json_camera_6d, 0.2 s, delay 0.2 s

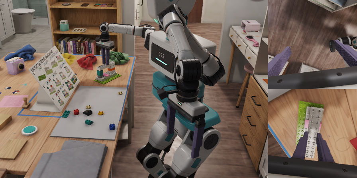R -201 -189 2005, -1 89 46, -79 -29 55, 24. L 160 175 927, -1 89 45, -45 -41 79, 128. Base. Camera 861, 1 -89 -45
{"right": {"position": [-0.201, -0.189, 2.005], "rotation": [-0.619, 0.356, -0.700, -0.785, -0.291, 0.547], "gripper": 0.024}, "left": {"position": [0.160, 0.175, 0.927], "rotation": [-0.893, 0.198, -0.404, -0.450, -0.408, 0.794], "gripper": 0.128}, "base": [0.000, 0.000, 0.000]}

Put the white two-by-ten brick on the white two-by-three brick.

{"right": {"position": [-0.202, -0.174, 2.014], "rotation": [-0.620, 0.356, -0.699, -0.785, -0.288, 0.548], "gripper": 0.000}, "left": {"position": [0.159, 0.174, 0.927], "rotation": [-0.893, 0.199, -0.404, -0.451, -0.406, 0.795], "gripper": 0.128}, "base": [0.000, 0.000, 0.000]}
